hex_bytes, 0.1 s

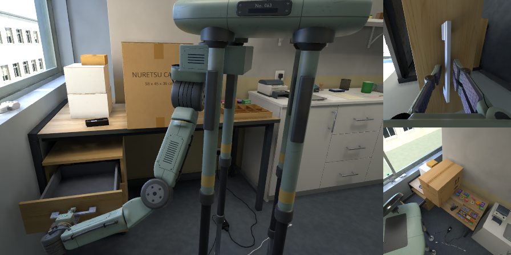R -484 691 829, -25 30 92, 8 95 -29, 25. Base. Camera 1194, 1 33 94, 100 -2 0

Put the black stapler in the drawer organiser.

800800800800800800C00800800800
